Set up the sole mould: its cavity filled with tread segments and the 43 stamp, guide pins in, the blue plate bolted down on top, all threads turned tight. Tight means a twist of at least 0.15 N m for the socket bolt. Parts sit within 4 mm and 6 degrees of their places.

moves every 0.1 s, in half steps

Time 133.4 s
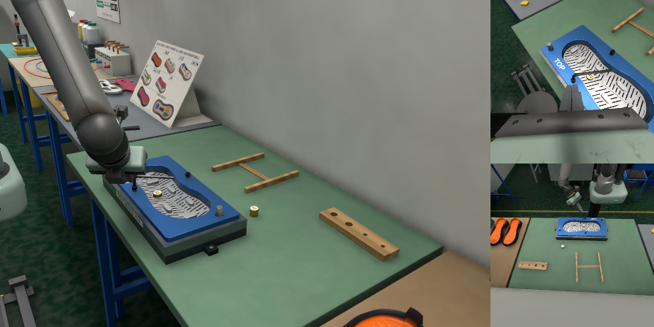C525 R436610461498573569600500504000e394489439

R445512525464500499500
R447514549452500497500
R473516571448498499500
R509514576448498499500
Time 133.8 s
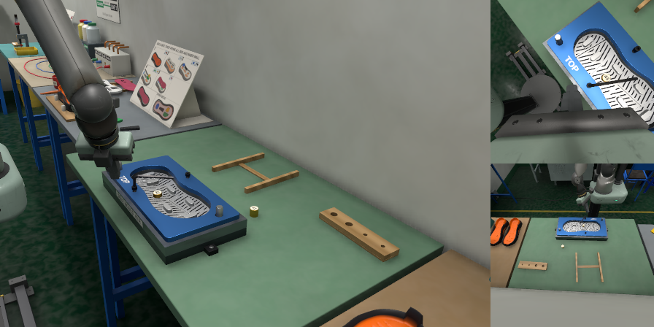C525 R427613471498591540600500504000e383482454

R541514563450500499500
R565512541454502497500
R580514512460502497500
R572512485468500497500
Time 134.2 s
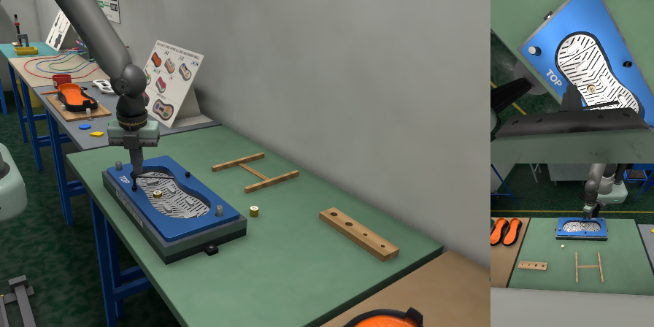C525 R439616480500600507600500504000e387484470

R546508477
R522504480
hold
hold
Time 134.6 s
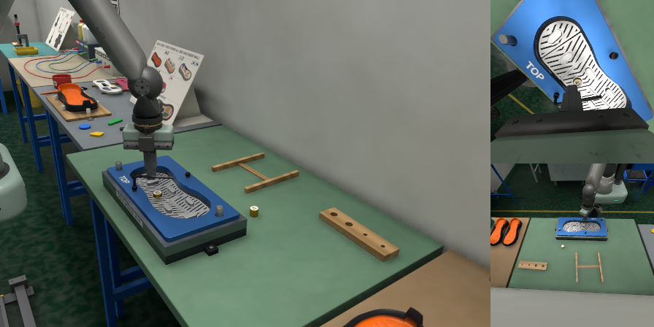C525 R446618476500600500600500504000e391487473

hold
hold
R506500486
R511500472
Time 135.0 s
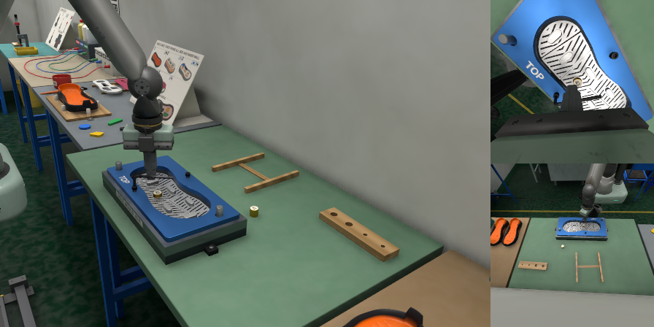C525 R446617476500600500600500504000e391487472

R507502456
R497500444
R465500435
R433500443
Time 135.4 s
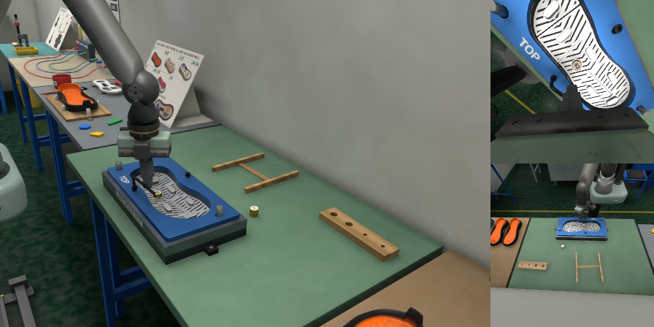C525 R444618463500600500600500504000e391486467

R414500478
R414500520498500502500
R437500561
R472500583
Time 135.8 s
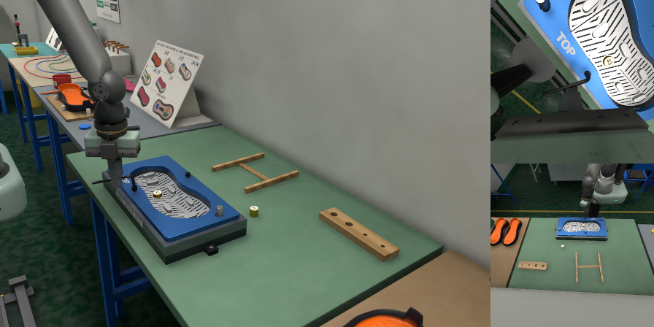C525 R427618466500600500600500504000e381481467

R522500584
R563500567
R586500526
R586500484
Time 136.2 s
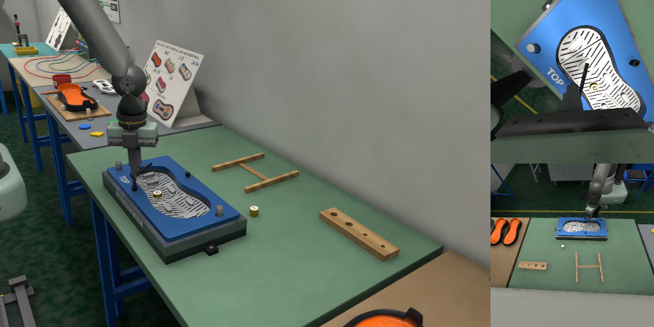C525 R436618480499600499600501504000e387485473

R563500441
R532500417
R482500416
R439500431
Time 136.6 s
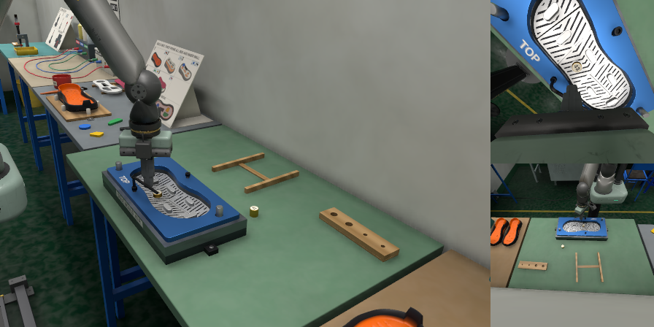C525 R446618466499600500600501504000e391486467

R415500470500500498500
R414500514
R435500557
R466500581
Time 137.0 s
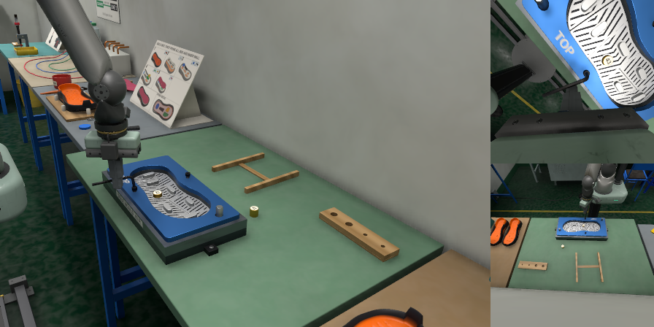C525 R428618466501600500600499504000e381481466

R516500584
R559500571
R583500534
R586500492e550524509
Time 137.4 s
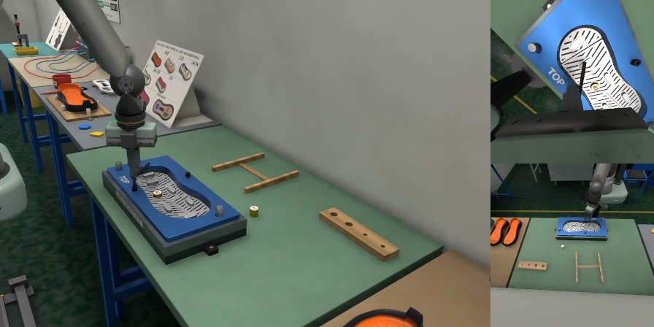C525 R437618480500600499600500504000e387484472

R567500447e538518489
R536500419
R488500412
R445500425
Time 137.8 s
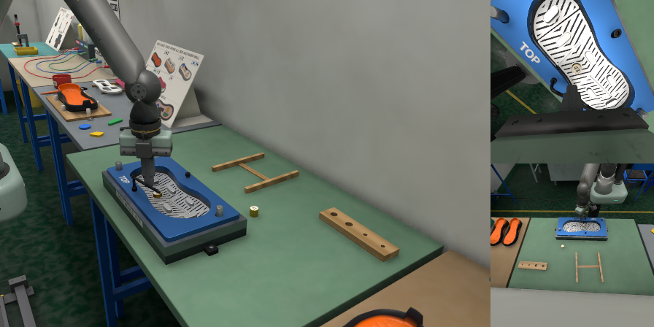C525 R445618465500600500600500504000e391486467

R419498464
R412500508
R431500553
R460500579
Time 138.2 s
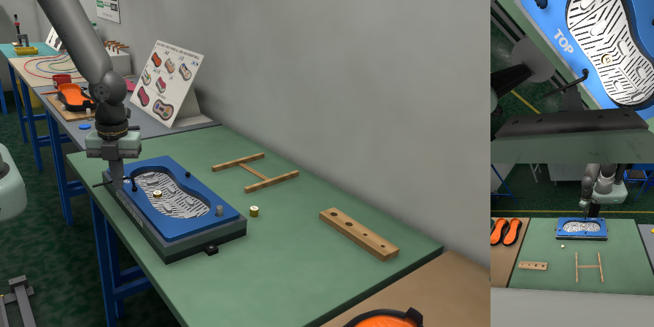C525 R428618465501600500600499504000e381481466

R510500586
R553500575
R579500540
R586500498
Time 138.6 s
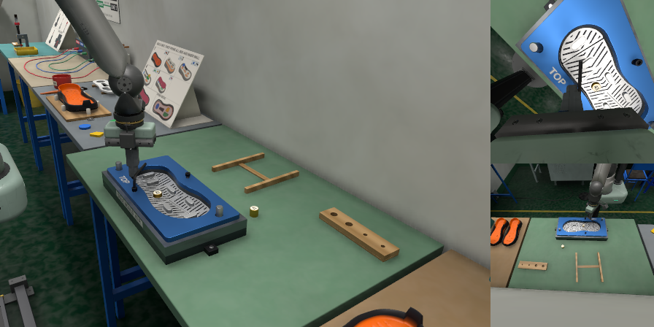C525 R437618480500600499600500504000e386484472

R571500451
R542500421
R494500412
R450500423
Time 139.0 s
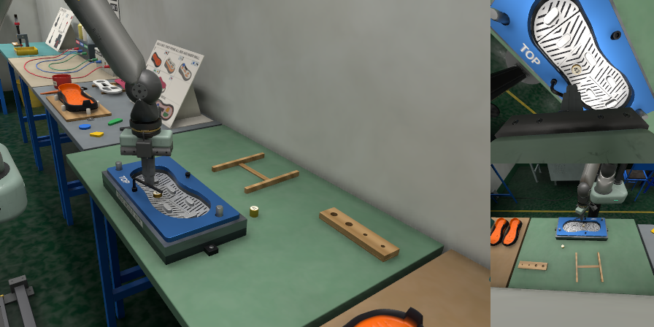C525 R446618468500600500600500504000e392486466

R421500458
R414500500
R429500547
R454500577
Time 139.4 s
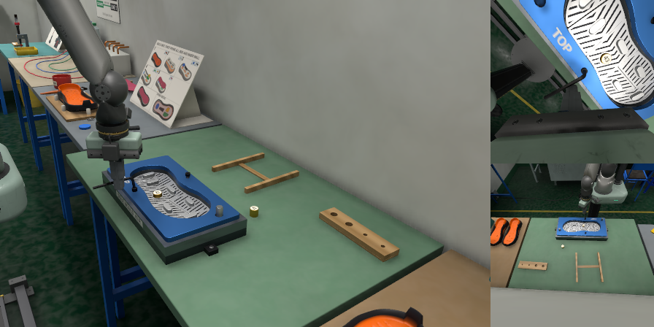C525 R429618464501600500600500504000e382481465

R504500592
R548500591e529516549
R575500559e543524539
R582500522
